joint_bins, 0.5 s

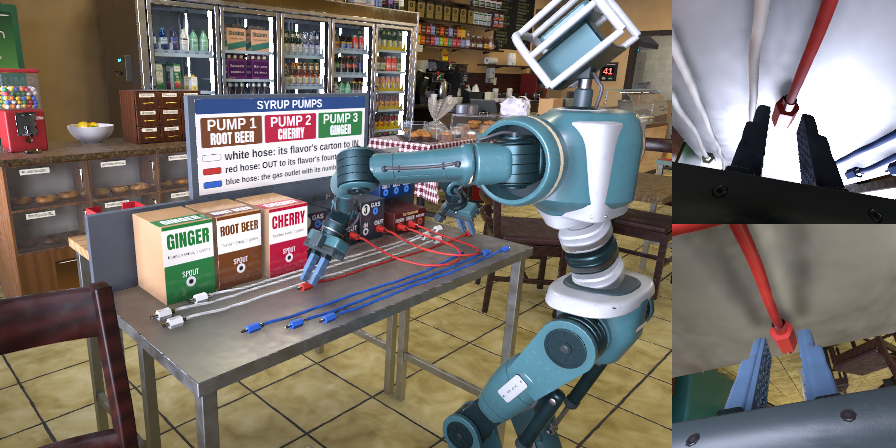R joints 86 35 -116 87 -112 91 -31, 488 -311 827, 0 -58 -82, 100 0 0, 24. L joints 85 46 -114 88 -117 87 -40, 487 391 827, 1 56 -83, -100 0 -1, 24. Torso joints 390. Base. Camera -480 1197 1326, 71 -65 -27, -68 -74 2

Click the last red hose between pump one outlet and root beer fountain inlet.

125 129 127 125 126 124 127 57 125 129 127 125 126 123 127 57 128 128 128 128
